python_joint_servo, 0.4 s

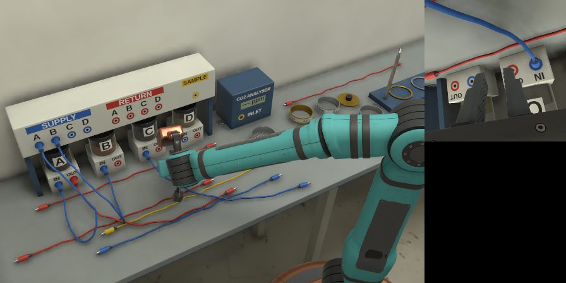R joints -55 -7 126 -60 50 97, 504 373 70, 76 -7 -64, 10 100 1, 21. Camera -466 633 1056, 69 -27 -67, -36 -93 1
arm.servo_j([-0.958, -0.128, 2.192, -1.044, 0.875, 1.686])
arm.gripper.move(0.021)

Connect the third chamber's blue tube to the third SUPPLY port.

arm.servo_j([-0.956, -0.180, 2.210, -0.880, 1.134, 1.807])
